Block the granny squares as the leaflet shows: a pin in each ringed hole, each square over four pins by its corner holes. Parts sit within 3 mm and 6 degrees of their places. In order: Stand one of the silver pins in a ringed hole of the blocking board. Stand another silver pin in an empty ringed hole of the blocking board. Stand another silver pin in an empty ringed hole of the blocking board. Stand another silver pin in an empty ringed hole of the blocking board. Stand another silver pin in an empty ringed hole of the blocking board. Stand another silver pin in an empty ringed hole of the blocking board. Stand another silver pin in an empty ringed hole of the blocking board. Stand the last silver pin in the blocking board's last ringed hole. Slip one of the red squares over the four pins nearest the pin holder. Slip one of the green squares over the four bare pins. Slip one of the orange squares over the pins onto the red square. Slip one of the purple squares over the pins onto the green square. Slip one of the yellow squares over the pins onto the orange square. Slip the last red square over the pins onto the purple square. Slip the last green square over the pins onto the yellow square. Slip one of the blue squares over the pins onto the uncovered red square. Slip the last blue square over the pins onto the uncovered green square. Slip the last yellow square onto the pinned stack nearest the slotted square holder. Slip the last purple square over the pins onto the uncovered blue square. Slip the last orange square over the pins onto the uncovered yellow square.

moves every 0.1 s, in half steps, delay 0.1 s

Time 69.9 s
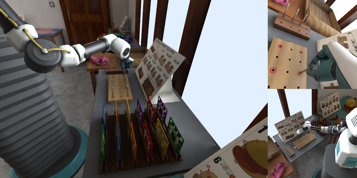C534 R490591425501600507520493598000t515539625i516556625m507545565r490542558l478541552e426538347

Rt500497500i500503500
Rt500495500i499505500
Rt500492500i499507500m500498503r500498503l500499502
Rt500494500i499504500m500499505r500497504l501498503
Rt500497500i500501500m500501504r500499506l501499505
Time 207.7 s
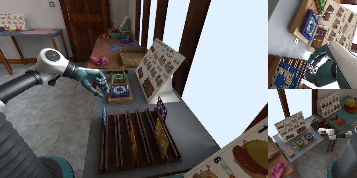C534 R471581353565564459543513589020t515530624i524565625m506564625r490541566l479540559e393552283

R512488452543566507500
R511492455543566507500
R512492456541566507500
R509494463538562506500
R507496473535556505500
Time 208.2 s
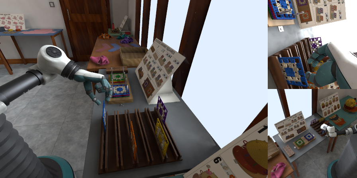C534 R473580340535584458586490551020t515530624i524565625m506564625r490541566l479540559e401549277

R504498484527544503500
R502496492517532502500
R499498498508516502500
hold
hold
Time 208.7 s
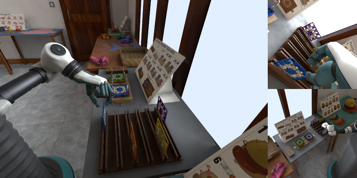C534 R474580337521592466597486521020t515530624i524565625m506564625r490541566l479540559e405548276

hold
R499516503
R501532502499502498500t500502500i500497500m500498500
R501538502t501505499i500499500
R499530503t500505500i500497500m500496500
R498516501i500496500m500495500
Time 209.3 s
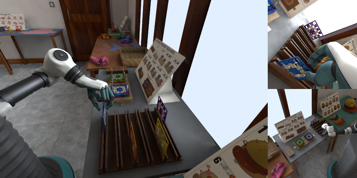C534 R474585337521591465597485520017t515531624i524563625m506563625r490541566l479540559e404548277

R498504501t500502500
Rt500503500i500496500m500495500
Rt500504500i500496500m500495500
Ri500496500m500495500
Rt500499500i500495500m501500500
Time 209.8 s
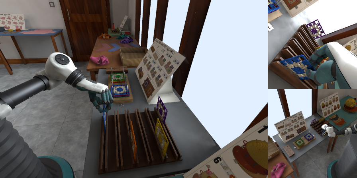C534 R474588337521591466597485520005t515536624i524557625m506556625r490541566l479540559e403549278

Ri500495500m500501499
Rt500501499i500498500m500499499
Rt501508498i499499499m500496499
Rt501514496i499497498m500493498r500500497l500500497
Rt502516495i498495497m499493497
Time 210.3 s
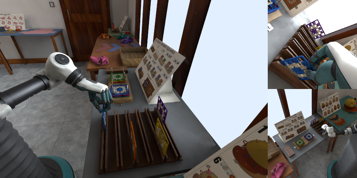C534 R474588337521591466597485520004t515535624i524554626m506555625r490541566l479540559e403549278

R498494501i498494497m499492496r500500497
R498472501r500500497l501501498
R498448504498498501500i499494498l501501498
R498438513487488498500r500500497l500501498
R499444526475474496500
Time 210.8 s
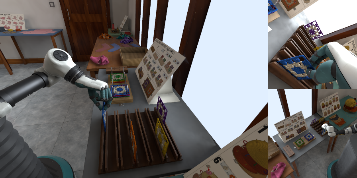C534 R474583337521591465597485521001t515538624i523554625m506554625r490540561l479540555e404548277

R499456551461460497500r500501497l500500498
R500462572451452496500
R499472586449448495500t501513496r500501498l500501498
R499478591448448493500
R497484592448446493500
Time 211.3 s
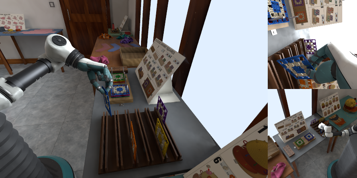C534 R475572348537578449585494552001t515538624i523555625m506554625r490541558l479541553e400551293

R497488592446446494500r499501499l500500499
R494492591446448494500
R493494589448448493500
R491500588448448493500
R490504587448446493500
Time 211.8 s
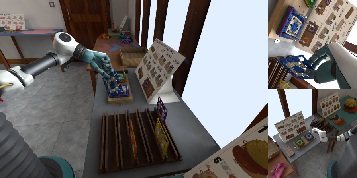C534 R475568374569544443550527582001t515538624i523555625m506554625r490542556l478542551e393551315

R489506585448446493500
R488510580449448492500
R487512579449448492500
R485516578449446492500
R485516575449446492500
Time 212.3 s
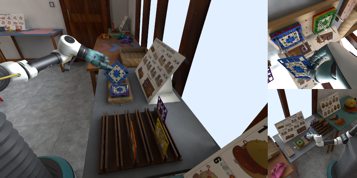C534 R474570395591519464518560578001t515538624i523555625m506554625r490542556l478542551e390547328

R484522573449446492500
R483524572449446492500
R483526567449446492500
R481528564449446492500t500513495r500501499
R483532558450446494500
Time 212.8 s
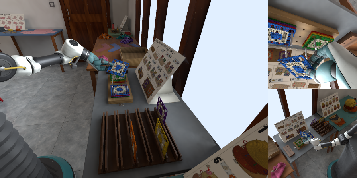C534 R471576418599504510492591540001t515538624i523555625m506554625r490542556l478542551e390542338

R484530548454450496500
R489528536459454496500
R491520521468466497500
R496512509477476497500
R497504502488488500500
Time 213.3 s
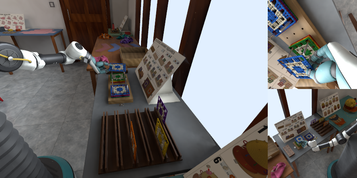C534 R467584431589510545488599500001t515538624i523554625m506554625r490543556l478542551e393537345

hold
hold
hold
hold
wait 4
R498506497498498492500
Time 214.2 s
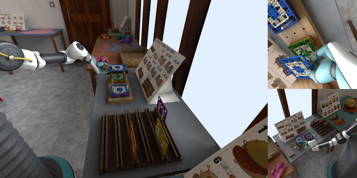C534 R467586432585514551489599492001t515538624i523554625m506554625r490543556l478542551e393537345

R499516494496496489500
R497526495
R499524498498500501500
R498516501499500510500
R500506500498500517500
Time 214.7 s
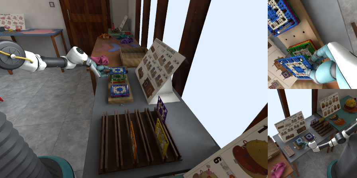C534 R467591431585511552493599490001t515538624i523554625m506554625r490543556l478542551e394536346

R500500500498500520500
R500500500498500520500
R498500501497500518500t499513495i499495498m499492496
R498500501497500515500t499510497i500496499m499494497
R497498499499500510500t500503499i500499500m500498499
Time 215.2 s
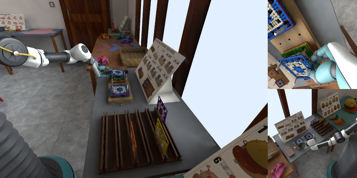C534 R467593432582527551476596488001t514538624i523554625m506553625r490543556l478542551e396534348

Rt500499500i500501500m500501500
Rt500497500i500503500m500503500
R499496498t500497500i500504500m500504500
hold
Rm500504500r500499502l500499501
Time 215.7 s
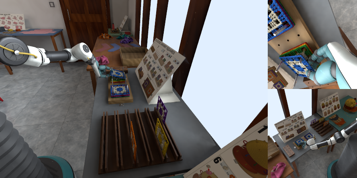C534 R467593431581530551473595487009t515534624i524558625m506557625r490543556l478542551e397534348

Ri500501500r500498504l500499504
R497496499498500501500i500501500r500498507l501497504
R496498500499500510500l501499505
R495500499497500518500
R489500497497500523500r500500502l500501503
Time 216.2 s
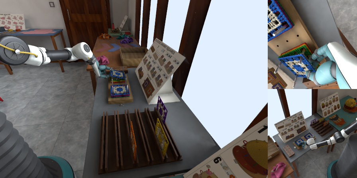C534 R467594432579533551469594487012t515533624i524560625m506560625r490541562l478539556e397533348

R485500497495500524500r500500502l500500502
R480502498496500521500r500500502
R480502498498500517500
R481502495499500510500
R486500496499500505500r500500501l501500501
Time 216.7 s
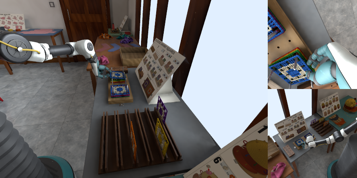C534 R463596431572549550453587484012t515533624i524560625m506560625r490541565l478539559e399532350

hold
R499498498
R502496499
R504496500
R504496500
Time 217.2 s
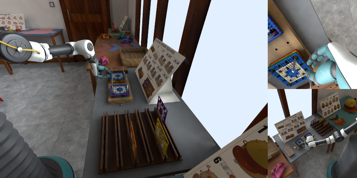C534 R462596431571550549451586484012t515533624i524560625m506560625r490541566l479539560e399532350

R504496500
hold
hold
hold
R488482495504506500500
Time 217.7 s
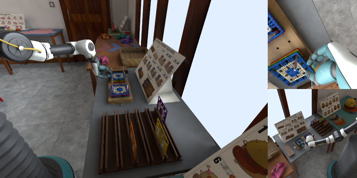C534 R464596431571550549451586484012t515533624i524560625m506560625r490541566l479539560e400531350

R480468489510516501500t500496500i500504500m500504500
R485460470519532501500
R501458449530550499500
R518460427537562500500
R530458416539566500500
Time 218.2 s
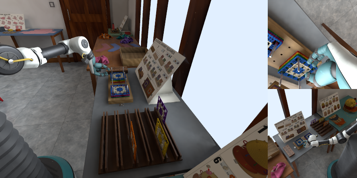C534 R462589425581545539450586506019t515530624i524564625m506564625r490541566l479539560e395539342

R542460409540568502500
R549462408542568501500
R551466408540568502500
R556468408540568502500
R560468408540568502500
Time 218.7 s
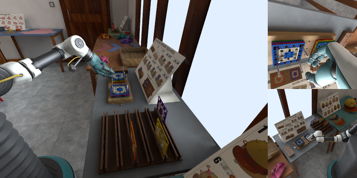C534 R473580401592539501468573561020t515529624i524564625m506564625r490541566l479539560e395548323

R564472406541568504500
R566474407543566503500
R572478404543566503500
R572482401543566503500
R574486400543566503500
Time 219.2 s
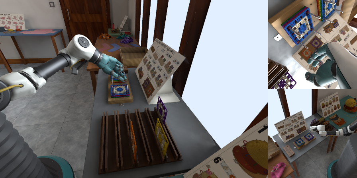C534 R492574372577551462518539590020t515529624i524564625m506564625r490541566l479539560e409548306

R577490396545566502500
R576492394544564500500
R575498390541564499500
R574504388540562498500
R571510390538560499500
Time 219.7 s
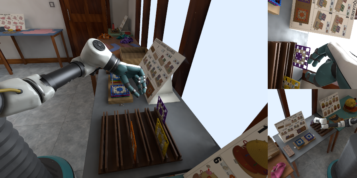C534 R511574343550570449567507574020t515529624i524564625m506564625r490541566l479539560e427539285

R568512390538558499500
R559514395536556498500
R552516401530552496500
R535514429524540498500
R521508456517528497500
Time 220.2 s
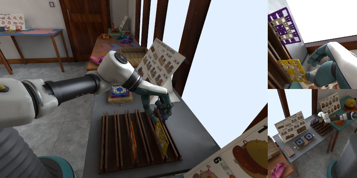C534 R527579316526585454594488532020t515529624i524564625m506564625r490541566l479539560e439525270

R508502482509514499500
hold
hold
hold
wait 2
R497498502
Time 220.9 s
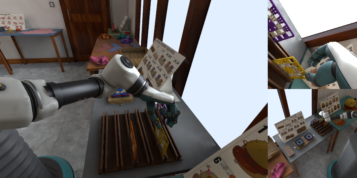C534 R528580313523587457596486523020t515529624i524564625m506564625r490541566l479539560e441522269

hold
hold
hold
R499514503499502498500
R499530503499504498500t500501500
R498536504500504500500t501506499i500497500m500498500l500500499
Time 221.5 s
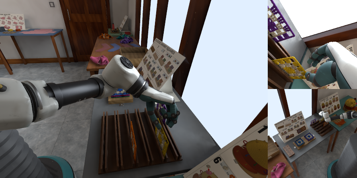C534 R528581313523587457596486523020t515529624i524564625m506564625r490541566l479539560e440524270

R498528504t500505500i500495500m500496500l500499500
R498516501t500504500i500495500m500496500
Rt500503500i500494500m500495500
Rt500504500i500494500m500496500
Ri500494500m500495500
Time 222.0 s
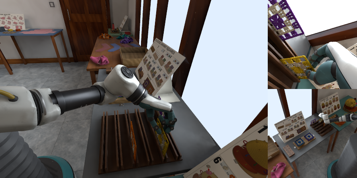C534 R528588313522587456597486521009t515535624i524558626m506560625r490541566l479539560e437529275

Rt500504500i500494499m500495500
Rt500499500i500499499m500495500
Rt500502499i499497499m500500499
Rt501508498i499495499m500499499r500500499l500501499
Rt501514496i498493498m500497498r500500497l501500497
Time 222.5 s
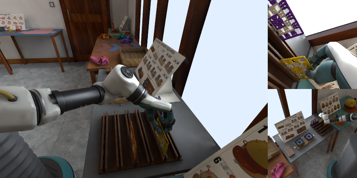C534 R528588313522587456597486521004t515535625i524554626m506554625r490541566l479539560e437529275

R498492501t502516495i498492497m500494497l501500497
R498472501i497491497r500500497l501501497
R497448502497498499500m499493497r500500497l501501497
R493440508487486498500
R488446519476474498500i498491496m499494497r500500497l500500498
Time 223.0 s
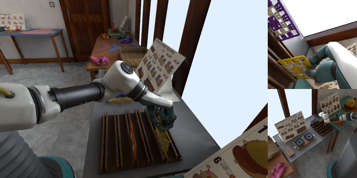C534 R528585313522587456597486521001t515538624i524553626m507555625r490540562l479540556e439526272

R475454537461460497500
R463462551453452495500r500501497l500500498
R453470564449448495500
R449474568449446495500
R447480572449446495500r500501498l500501499
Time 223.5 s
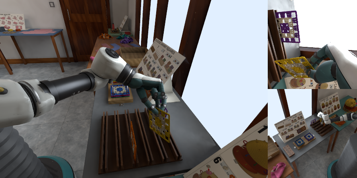C534 R522572323544568441582496557001t515537625i524553626m506554625r490541558l479540553e437528271

R443484574446446494500
R439488574446448494500
R439490574448448493500r499501499l500501499
R439494574448448493500
R439498574446448494500
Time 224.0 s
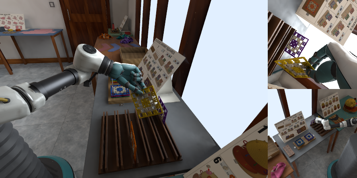C534 R509567342575537445548527583001t515537624i524553626m506554625r490542556l478541551e423541280

R438502573446448494500
R440504572448448493500
R440508569448448490500
R440510569448446490500
R442514568447446491500
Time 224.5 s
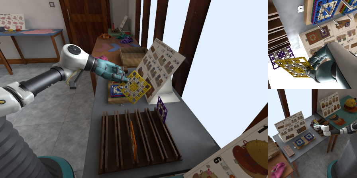C534 R494567362596511474513565575001t515537624i524553626m506554625r490543556l478542551e407549291

R445518566447446491500
R448524562449446492500
R451528560449446492500
R458534556449446492500
R463538551449444492500
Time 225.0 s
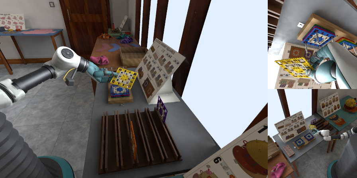C534 R481573380598502519491592539001t515537624i524553626m506554625r490543556l478542551e395552299

R471540542454448492500
R479538533459454493500t501515494
R489530520467466496500
R495520507478476499500
R498508501488486500500
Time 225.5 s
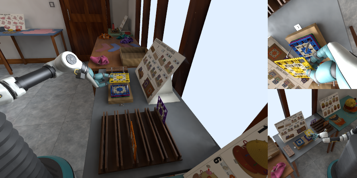C534 R474584391583511555489599497001t514537624i524553626m506554625r490543556l478542551e392552304

hold
hold
R497510502508502502500
R495522503516504504500
R497530502514502504500
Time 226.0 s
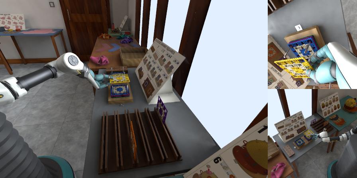C534 R474586392579513560489599493001t514537624i524553626m506554625r490543556l478542551e393552303

R498526501
R499516498
hold
hold
R498496501
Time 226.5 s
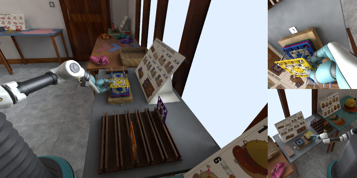C534 R473591392580510560488599499001t514538624i524553626m506555625r490543556l478542551e393552302

hold
R498492501t504515495i499493497
R498476501
R497456499
R499444489
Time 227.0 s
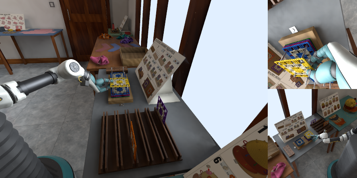C534 R473590392579510560488599499001t514538624i524553626m506555625r490543556l478542551e393552302

R499444470
R504460438
R506478406
R508488394
R507488399
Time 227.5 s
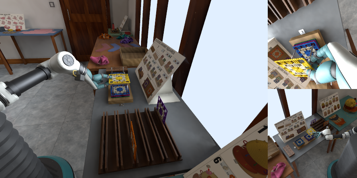C534 R474580383579511560487599499001t514538624i525553626m506555625r490543556l478542551e396552289

R504490422
R502492448
R500496477
R499498494
hold
